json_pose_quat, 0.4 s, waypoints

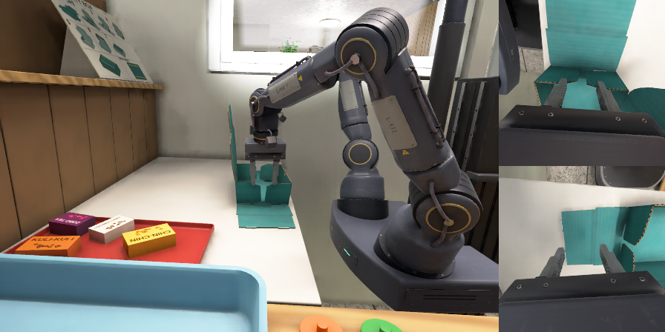R 388 -411 88, 0 7 -100, -9 99 7, 61. L 396 -64 81, -3 -15 -99, 100 1 -3, 51. Base. Camera 462 725 323, -3 -97 -25, -100 2 3
{"right": {"position": [0.388, -0.411, 0.088], "rotation": [0.004, -0.043, 0.998, 0.036], "gripper": 0.061}, "left": {"position": [0.396, -0.064, 0.081], "rotation": [0.044, 0.701, 0.709, -0.065], "gripper": 0.051}, "base": [0.000, 0.000, 0.000]}

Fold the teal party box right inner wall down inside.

{"right": {"position": [0.388, -0.428, 0.045], "rotation": [0.001, -0.042, 0.998, 0.036]}, "left": {"position": [0.395, -0.063, 0.067], "rotation": [0.037, 0.700, 0.710, -0.064], "gripper": 0.053}}
